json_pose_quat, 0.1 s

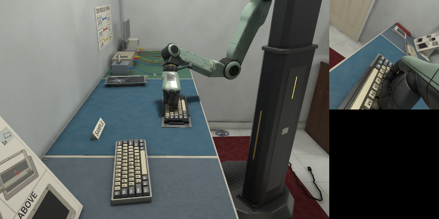R 62 512 23, -1 1 -100, -85 53 1, 0, tips 22 48 127, 26 62 129, 8 52 81, -14 50 72. Base. Camera -861 1119 505, 78 -47 -41, -52 -86 0
{"arm": {"position": [0.062, 0.512, 0.023], "rotation": [0.001, 0.484, -0.875, -0.004], "gripper": 0.000, "thumb": [0.022, 0.048, 0.127], "index": [0.026, 0.062, 0.129], "middle": [0.008, 0.052, 0.081], "ring": [-0.014, 0.050, 0.072]}, "base": [0.000, 0.000, 0.000]}

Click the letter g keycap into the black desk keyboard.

{"arm": {"position": [0.063, 0.510, 0.011], "rotation": [0.001, 0.484, -0.875, 0.000], "thumb": [0.023, 0.052, 0.126], "index": [0.027, 0.058, 0.128], "middle": [0.008, 0.052, 0.077], "ring": [-0.014, 0.051, 0.069]}}
